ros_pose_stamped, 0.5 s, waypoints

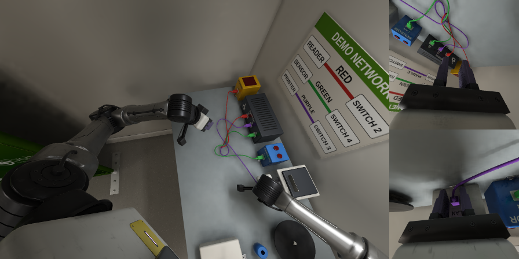R 438 -181 43, 35 -29 -89, 64 77 0, 25. L 446 178 191, 46 -32 -83, 16 95 -27, 25. Base. Head 40 65. Camera 207 39 710, 32 27 -91, 64 -77 0
right_pose: {position: {x: 0.4378, y: -0.1809, z: 0.0427}, orientation: {x: 0.332, y: 0.914, z: -0.080, w: 0.220}}
right_gripper: {position: 0.0248}
left_pose: {position: {x: 0.4456, y: 0.1775, z: 0.1906}, orientation: {x: 0.044, y: 0.956, z: -0.154, w: 0.247}}
left_gripper: {position: 0.0247}
base: {forward: 0.0000, left: 0.0000, turn_left: 0.000}
head: {pan: 0.698, tilt: 1.133}

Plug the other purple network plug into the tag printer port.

right_pose: {position: {x: 0.4229, y: -0.1682, z: 0.0907}, orientation: {x: 0.332, y: 0.914, z: -0.080, w: 0.221}}
right_gripper: {position: 0.0498}
left_pose: {position: {x: 0.4455, y: 0.1774, z: 0.1908}, orientation: {x: 0.044, y: 0.956, z: -0.154, w: 0.247}}
base: {forward: -0.0001, left: 0.0000, turn_left: 0.000}
head: {pan: 0.697, tilt: 1.133}
